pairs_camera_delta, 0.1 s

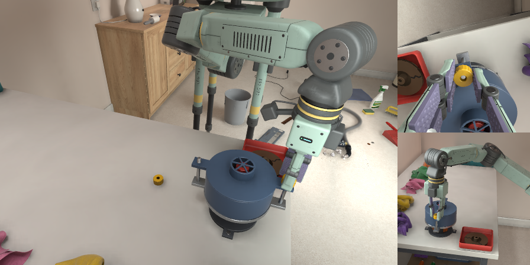R 181 87 466, -5 80 60, -50 50 -71, 23. Base. Camera 489, 4 -80 -59

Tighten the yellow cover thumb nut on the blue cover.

position x=+0 y=+0 z=+0 rotation rx=+0.0 ry=+0.2 rz=+0.3 grip=-5
